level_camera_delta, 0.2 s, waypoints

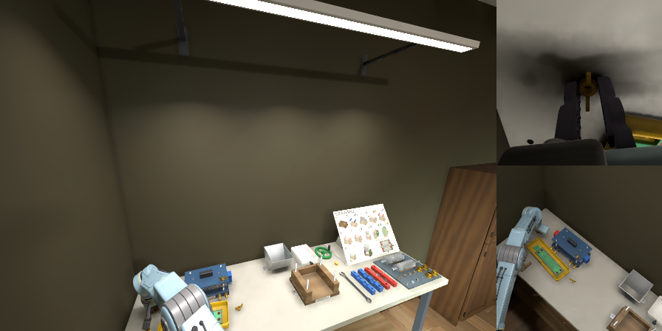R -406 758 574, -10 98 17, 85 0 53, 18. Base. Camera 773, 0 21 98, 100 0 0

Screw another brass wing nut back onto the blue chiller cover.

R500500500500500500483
